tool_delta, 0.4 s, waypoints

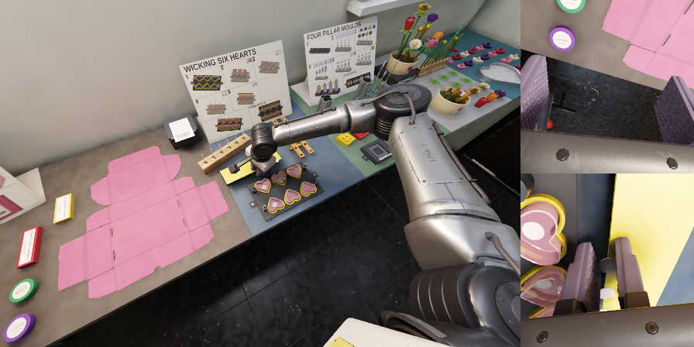R -7 576 383, -10 99 10, -70 -14 70, 17. L -603 364 49, 0 100 0, 79 0 61, 94. Camera 1407, 0 85 53, 100 0 0

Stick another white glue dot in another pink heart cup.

R501493503485500500498 L500500500
